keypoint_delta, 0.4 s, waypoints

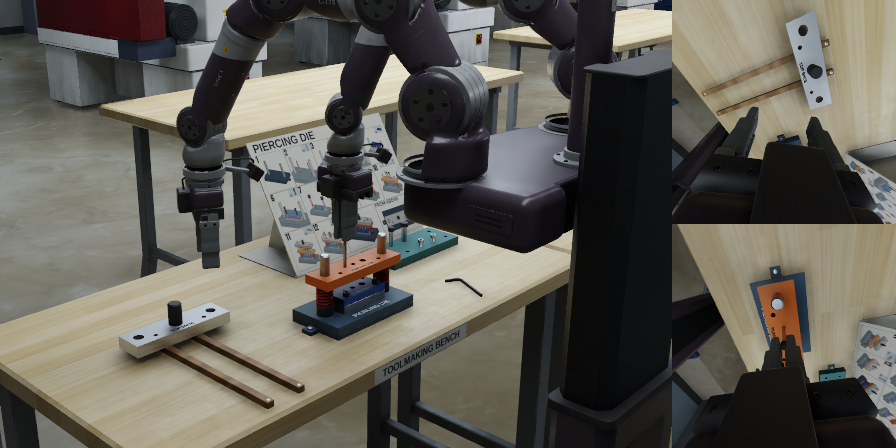R 14 563 1568, 0 100 1, -72 -1 70, 9. L -218 551 1435, -1 100 1, -25 -1 97, 70. Base. Camera 736, 0 33 94, 100 0 0

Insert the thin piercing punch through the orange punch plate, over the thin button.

R500505500494500506507500494 L500500500 B500500500
